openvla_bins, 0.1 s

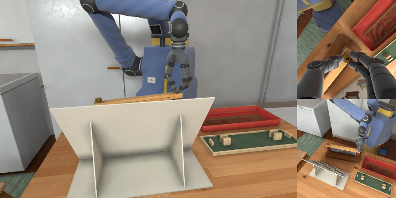R 138 -57 876, 2 94 33, 75 21 -63, 14, tips 0 -20 176, 15 17 177, -15 16 177. Base. Camera 1283, -2 -94 -33

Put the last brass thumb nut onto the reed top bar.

128 128 128 128 133 130 0 128 128 128 128 128 128 128 128 128 128 128 128
